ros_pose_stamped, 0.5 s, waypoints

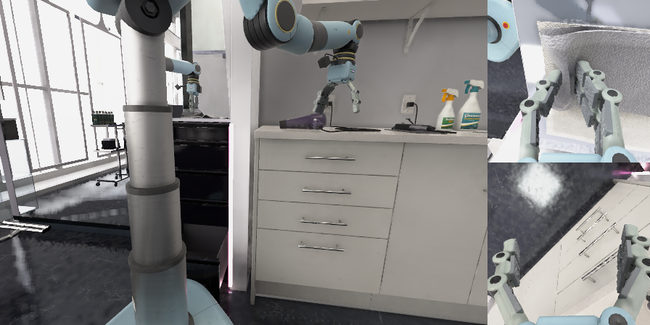R 498 -241 984, -9 0 -100, 0 100 0, 104. L 383 573 997, -10 -9 -99, 70 70 -14, 17. Camera -159 -633 968, 59 78 -20, 80 -60 2
right_pose: {position: {x: 0.4985, y: -0.2407, z: 0.9845}, orientation: {x: 0.000, y: -0.999, z: -0.002, w: 0.044}}
right_gripper: {position: 0.1040}
left_pose: {position: {x: 0.3834, y: 0.5734, z: 0.9969}, orientation: {x: -0.380, y: -0.922, z: 0.062, w: 0.030}}
left_gripper: {position: 0.0173}

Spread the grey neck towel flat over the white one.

right_pose: {position: {x: 0.4977, y: -0.2402, z: 0.9851}, orientation: {x: 0.000, y: -0.999, z: 0.000, w: 0.040}}
left_pose: {position: {x: 0.3748, y: 0.5654, z: 1.0064}, orientation: {x: -0.352, y: -0.935, z: 0.043, w: 0.019}}
left_gripper: {position: 0.0552}
